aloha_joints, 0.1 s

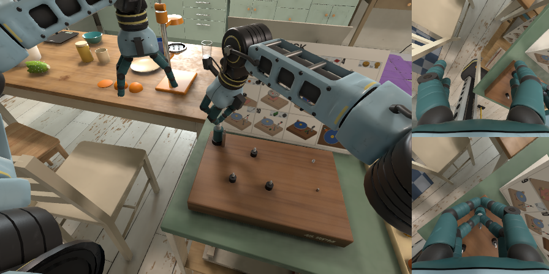R joints 102 -21 -95 40 -75 72 -95, 518 209 138, 14 31 -94, 91 -42 0, 0, tips 19 -6 131, 19 7 131, -19 5 131, -19 -7 131. L joints 126 65 -108 90 -75 105 -20, 468 380 215, -1 1 -100, 71 -70 -1, 112, tips 19 66 131, 19 -66 131, -19 -66 131, -19 66 131. Torso joints 649. Base. Camera 126 39 491, 62 31 -72, 45 -89 0
[2.198, 1.134, -1.887, 1.572, -1.316, 1.832, -0.352, 1.00, 0.019, 0.066, 0.131, 0.019, -0.066, 0.131, -0.019, -0.066, 0.131, -0.019, 0.066, 0.131, 1.776, -0.359, -1.653, 0.705, -1.301, 1.265, -1.650, 0.00, 0.019, -0.006, 0.131, 0.019, 0.007, 0.131, -0.019, 0.005, 0.131, -0.019, -0.007, 0.131, 0.649, 0.000, 0.000, 0.000]

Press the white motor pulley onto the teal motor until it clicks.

[2.198, 1.135, -1.887, 1.573, -1.317, 1.831, -0.352, 1.00, 0.019, 0.066, 0.131, 0.019, -0.066, 0.131, -0.019, -0.066, 0.131, -0.019, 0.066, 0.131, 1.776, -0.358, -1.654, 0.706, -1.301, 1.263, -1.649, 0.00, 0.019, -0.006, 0.130, 0.019, 0.005, 0.130, -0.019, 0.004, 0.130, -0.019, -0.005, 0.129, 0.650, 0.000, 0.000, 0.000]
